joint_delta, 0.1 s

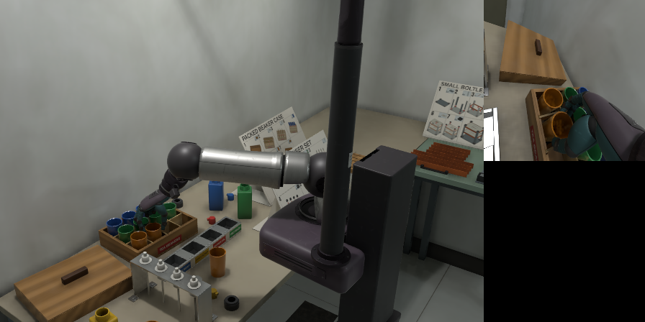R joints -35 86 -60 80 -60 -66 75, 647 97 92, -1 0 -100, 70 72 -1, 46, tips 15 15 124, 24 76 126, 6 76 125, -10 43 56, -22 41 51. Torso joints 879. Base. Camera -519 1003 1026, 59 -69 -43, -76 -65 0

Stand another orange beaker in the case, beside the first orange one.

R501503502499503503498485t501517497i499491499m500492498r500500500l500500500
